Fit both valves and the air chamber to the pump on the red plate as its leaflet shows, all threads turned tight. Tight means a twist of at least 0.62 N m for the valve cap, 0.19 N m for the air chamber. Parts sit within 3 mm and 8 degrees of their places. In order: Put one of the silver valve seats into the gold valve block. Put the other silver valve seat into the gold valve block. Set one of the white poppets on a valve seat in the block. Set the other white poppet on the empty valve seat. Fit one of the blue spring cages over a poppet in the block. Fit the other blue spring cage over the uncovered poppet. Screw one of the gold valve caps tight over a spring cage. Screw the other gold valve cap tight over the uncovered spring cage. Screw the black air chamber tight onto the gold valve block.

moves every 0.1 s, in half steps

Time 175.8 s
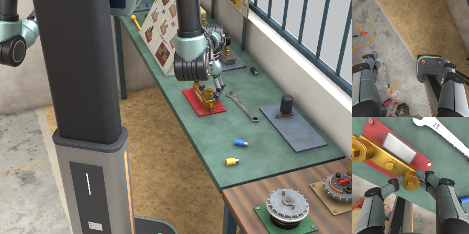C536 R534746623500600501582501442024t500479644i512518645m488521646e517671546 L402714656498597526597508476126t500575645i512426647m488426647e381668565

R498498489498542499500
R498498486497542500500
R498498486499542502500
R496498485499540502500
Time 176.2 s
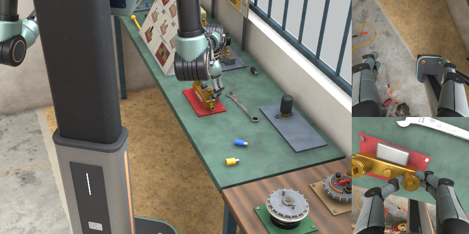C536 R535746623500600501561501421023t500479644i512516645m488522646e517671546 L402714656498597525597508476126t500575645i512426647m488426647e381668565

R495498484497526500500
R492498484497512500500i500473486m500463481
hold
R491498483499504502500t500535481i500480490m500471487
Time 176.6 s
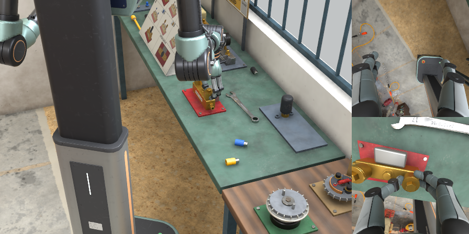C536 R535746623500600501555501417022t500479644i512515645m488522646e518671546 L402714656498597526597508476126t500575645i512426647m488426647e381668564

Rt500513495i500493497m500489497
R491498483497500500500t500499500i500501500m500501500
R491498486497498500500t500498500i500502500m500502500
R491500488497496500500t500498500i500503500m500503500
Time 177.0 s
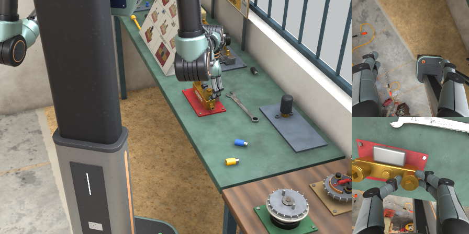C536 R535746622500600501556500417029t500474645i512518646m488523646e517671545 L402714655498597526597508476126t500575645i512426647m488426647e381668564

R494500495499496502500t500498499i500503499m500505500
R497500500499496502500t500495499i500511500m500506500
Rt500495500i500512500
R500500500500498500500t500496501i500511501
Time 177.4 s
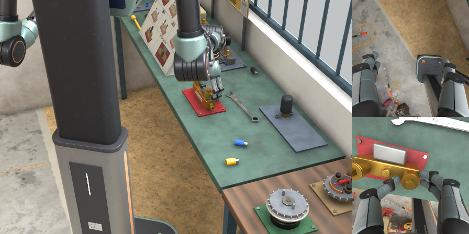C536 R534746622500600500557500418042t500469645i512528646m488529646e517671546 L402714655498597526597508476126t500575645i512426647m488426647e381668565

Rt500499501i500504501
R500498497i500500501
R500496497t500495500i500504500m500506500
R500484497
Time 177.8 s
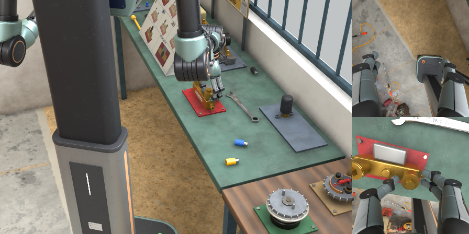C536 R534745622500600500558500418048t500467645i512532646m488532646e517671546 L402714655498597526597508476126t500575645i512426647m488426647e381668565

R501468498500494500500
R504450498500470500500i500502500
R511442496500444500500
R541452489500434500500
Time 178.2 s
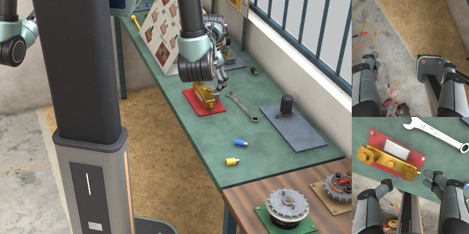C536 R536735621500600500578501438054t500464645i512535646m488535646e520671544 L402714655498597526597508476126t500575645i512426647m488426647e381668565

R576466482500430500500
R597482478500428500500
R603496477500430500500
R599500475500432500500
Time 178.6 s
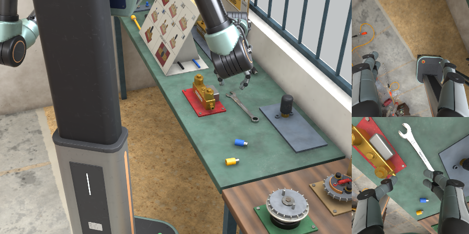C536 R557732617500600500599500486054t500464645i512535646m488535646e543663540 L402714655498597526597508476126t500575645i512426647m488426647e381668565

R599498475500430500500
R595498477500432500500
R600498478500430500500
R598498477500430500500
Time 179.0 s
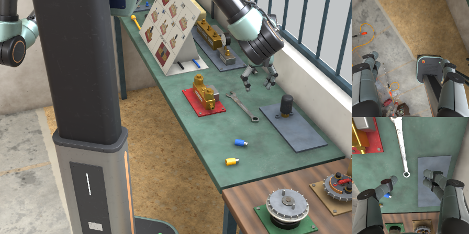C536 R579732612500600499593501537054t500464645i512535646m488535646e561650538 L402714655498597526597508476126t500575645i512426647m488426647e381668565

R597498478503430500500
R591498479503428500500
R581498479500430500500
R562496484498440499500
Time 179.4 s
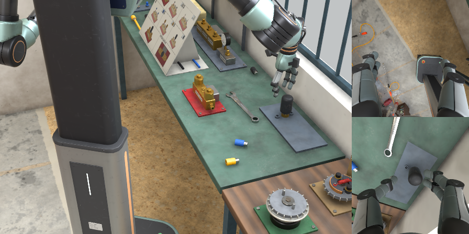C536 R597732608499600500566501575054t500464645i512535646m488535646e570642540 L402714655498597526597508476126t500575645i512426647m488426647e381668565

R543496490501450498500
R522498494501470498500
hold
hold
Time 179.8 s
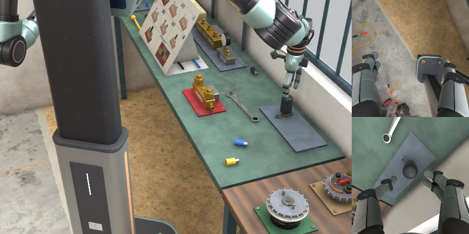C536 R603732607499600500546500589054t500464645i512535646m488535646e572641542 L402714655498597526597508476126t500575645i512426647m488426647e381668565

R497498498500498500500
hold
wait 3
R497496500
R496496499
